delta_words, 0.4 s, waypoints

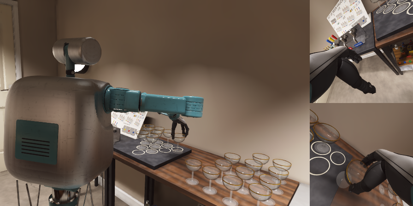R 161 400 1241, 0 100 -1, 80 0 61, 74, tips 16 4 125, 21 94 127, 3 92 125. L -417 463 1247, 0 100 0, -22 0 -97, 88, tips 15 5 124, 21 -98 125, 4 -98 125. Base. Camera 555, 1 16 99, 100 -4 0

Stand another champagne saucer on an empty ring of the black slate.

R left 49 down 8 away 64 tipaway 1 ccw 5 close 15t499526498i500488501m501488499 L right 0t500500500i500500500m500500500 B500500500
